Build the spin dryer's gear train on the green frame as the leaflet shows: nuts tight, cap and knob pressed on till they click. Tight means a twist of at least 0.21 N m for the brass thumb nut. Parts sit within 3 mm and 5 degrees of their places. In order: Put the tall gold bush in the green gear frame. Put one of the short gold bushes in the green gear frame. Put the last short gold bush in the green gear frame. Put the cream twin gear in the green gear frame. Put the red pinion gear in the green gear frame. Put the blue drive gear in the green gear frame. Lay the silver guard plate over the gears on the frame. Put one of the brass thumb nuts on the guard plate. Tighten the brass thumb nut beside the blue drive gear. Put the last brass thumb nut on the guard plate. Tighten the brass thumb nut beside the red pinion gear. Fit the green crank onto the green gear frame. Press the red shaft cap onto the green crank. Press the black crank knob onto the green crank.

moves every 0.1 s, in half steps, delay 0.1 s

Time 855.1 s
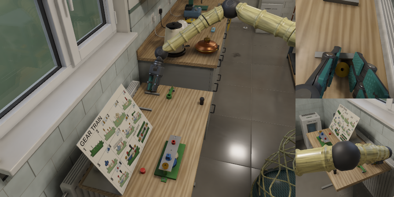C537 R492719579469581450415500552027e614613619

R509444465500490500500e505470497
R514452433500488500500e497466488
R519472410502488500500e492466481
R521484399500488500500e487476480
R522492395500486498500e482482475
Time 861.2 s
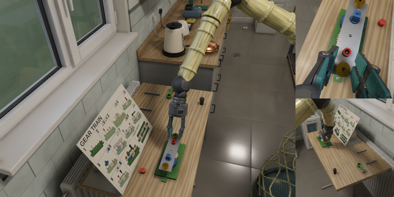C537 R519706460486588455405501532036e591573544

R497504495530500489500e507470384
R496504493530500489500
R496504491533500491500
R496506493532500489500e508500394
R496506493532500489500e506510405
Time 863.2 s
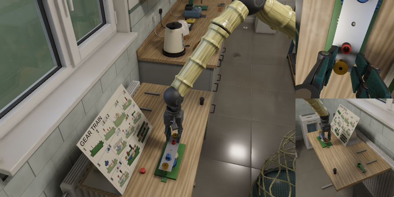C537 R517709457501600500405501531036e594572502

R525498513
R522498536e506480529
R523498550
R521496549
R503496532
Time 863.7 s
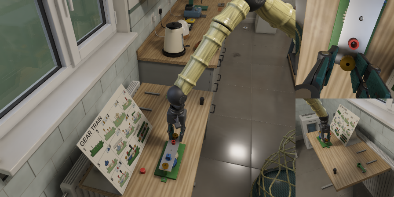C537 R521709465500600500405500531037e596567508

R485498514
R477500487
R479502462
R481500449e492520471
R483500452e492518475
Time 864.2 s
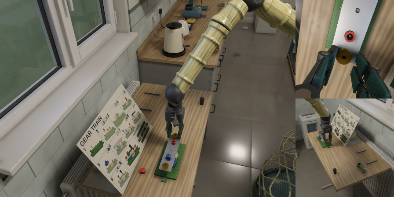C537 R518709462501600500405501531036e594570505

R499500467e502506479
R517498486e510490490
R525498513e510482508
R521498538e508480525
R523500550e507480531
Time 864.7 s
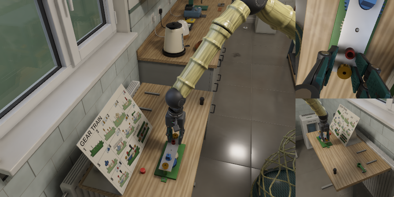C537 R520709459500600500405500531037e596568505

R522500546e506482529
R516498527
hold
hold
hold
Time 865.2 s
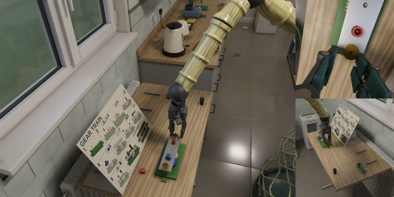C537 R522709467500600500405500532037e597566509

R493500504
R480500504
R476502485
R479502462
R481500451
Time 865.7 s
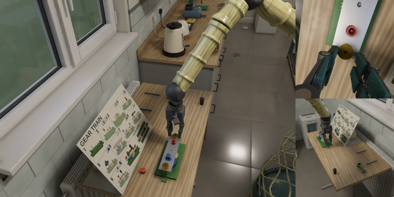C537 R519709465501600500405501531037e595569507

R483500450e494518473
R501500465e500506482
R518500488e508490492
R524498515e510482510
R521498538e508480525
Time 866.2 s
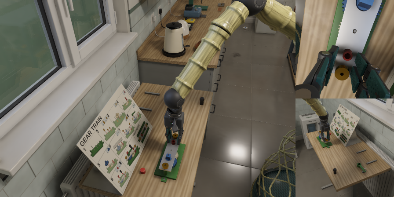C537 R519709457500600500405500531037e595570503

R523498548e507480531
R520498547e505482532
R503498532
R485500516
R477500487
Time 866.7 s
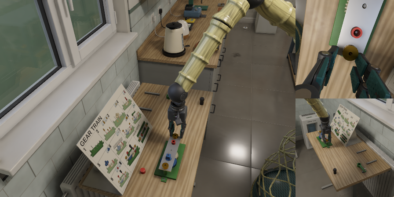C537 R521708467500600500405500531036e595567509

R479500462
R481500449
R483500450
R499500466
R517498486e507490496
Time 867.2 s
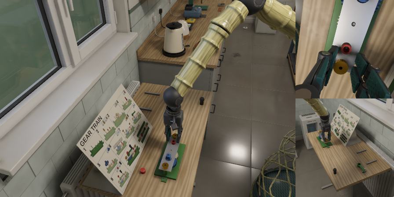C537 R517709457501600500405501531036e594571502

R526498515e509482514
R521498538e508480527
R523500548e507480531
R520500547e506482529
R503498532e499496523
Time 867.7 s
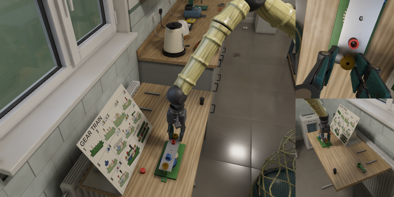C537 R521709464500600500405500531037e596567508

R485498514
R477500487
R479502462
R481500451
R483500452
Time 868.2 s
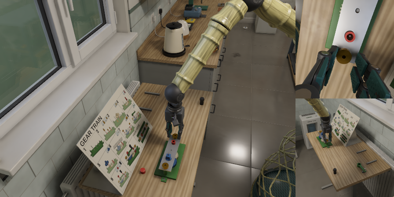C537 R518709462501600500405501531036e594570505

R499500467
R517500486
R525498513e509482512
R523498538e506480529
R523500550e505480534
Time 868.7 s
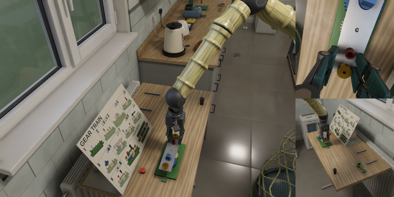C537 R520709459500600500405500531037e596568505

R520500547e505484532
R503498532
R485500514
R477500487
R479502462
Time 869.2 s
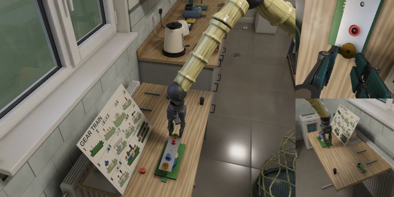C537 R520709467500600500405500531036e595568509

R481500451
R483500452
R501500467
R517500486e507490494
R523498513e509482514
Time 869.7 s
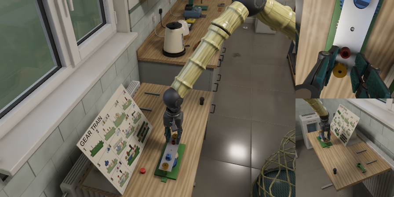C537 R518709457501600500405501531036e595571502

R521498538e508480527
R523498550e509478531
R522498546e506482529
R516498527
hold
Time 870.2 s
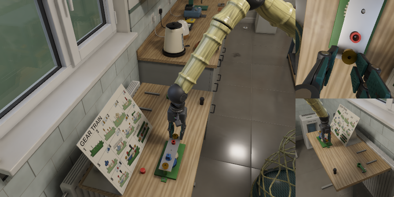C537 R522709466499600500405499532037e597566509

hold
hold
R493500504
R480500504
R476500485
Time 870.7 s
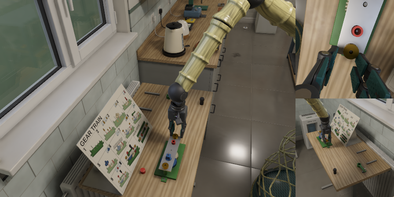C537 R521709467500600500405500532036e596567509

R479500462
R481500449
R483500450e494518473
R499500466e500506484
R517500486e508490492
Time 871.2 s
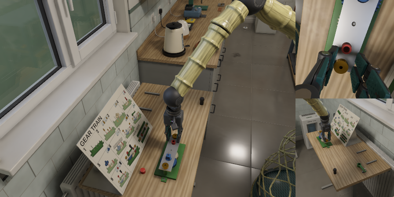C537 R517709457501600501405501531036e594572502

R525498513e510480510
R521496538e508478525
R523500550e507480531
R521500551e507482531
R504500538e499496523
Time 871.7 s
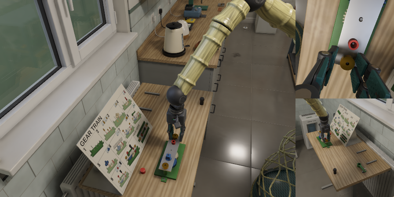C537 R521709464500600500405500531038e596567508

R487498517e492508512
R479502486e490516492
R479502460e492518475
R479498449e493520467
R482498453e496518470
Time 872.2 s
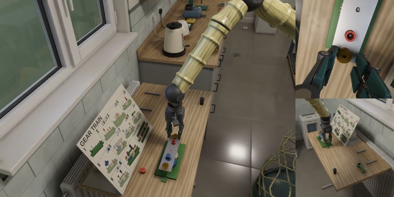C537 R518709462500600500405500531036e594570505

R497500476e501504485
R511500504e506490501
R517498521500492500500e504488518
R511498522500484500500e501492524
R505500513500476500500e497498523
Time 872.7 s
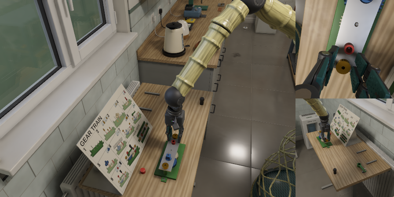C537 R519708461500600500404500527036e595569507

R501500504500470500500e495502522
R500500500500480500500
R502500500500492500500
hold
R500500500500500500478
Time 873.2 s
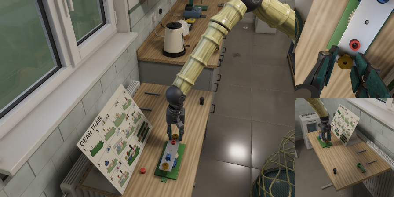C537 R519709462500600500401500511036e594570510

hold
hold
hold
R502500500500502500500
R502500500500512500500
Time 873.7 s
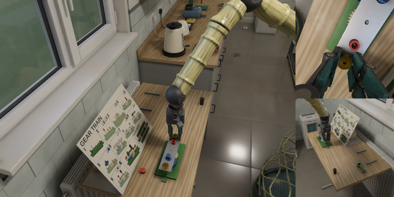C537 R519709462500600500401500511024e594570509

R502500502500524500500
R502500502502528500500
R502500502502530500500
R502498502500532500500
R502498502500530500500
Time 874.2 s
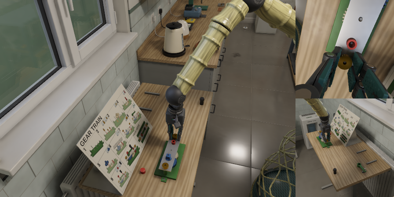C537 R519709462500600500405500531025e595569505

hold
R502498502502510500500
hold
hold
R500498500500500500500
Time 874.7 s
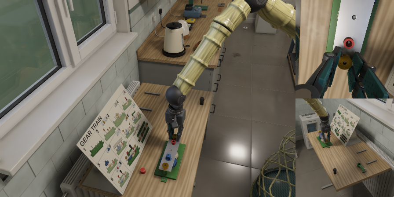C537 R519709462500600500408500539025e596568503

hold
hold
hold
R500500500500500500500
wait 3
R500500500500500500510
R500500500500500500509
hold
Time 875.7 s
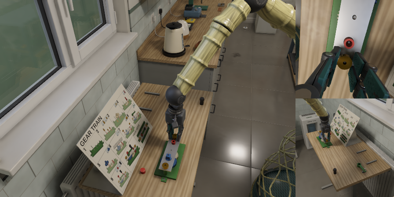C537 R519709462500600500408500539034e596569503

hold
hold
hold
R501476506496506501528
R502458520493508504500
R503466553489506506500
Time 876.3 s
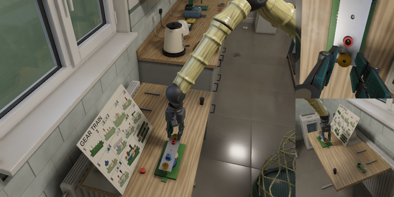C537 R519704464498600497409500542052e598565507

R504488585487506507500e506474595
R502502602485506507500
R503506606483506508500
R504502602484506510500
R504502602486504509500e513500626
